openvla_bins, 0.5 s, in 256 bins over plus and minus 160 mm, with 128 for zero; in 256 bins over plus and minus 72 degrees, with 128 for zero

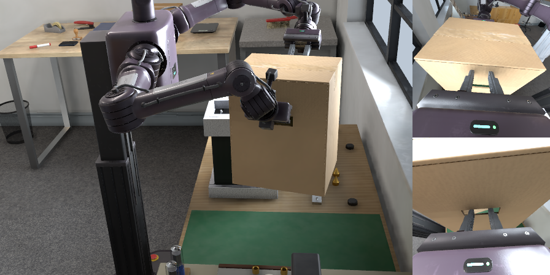R 191 -53 1395, 33 15 93, 93 11 -35, 32. L 278 -234 1571, -29 81 -50, -93 -11 35, 32. Base. Camera 1790, -7 -89 -45

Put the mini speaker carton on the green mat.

172 191 142 128 123 126 74 163 190 145 133 124 124 75 128 128 128
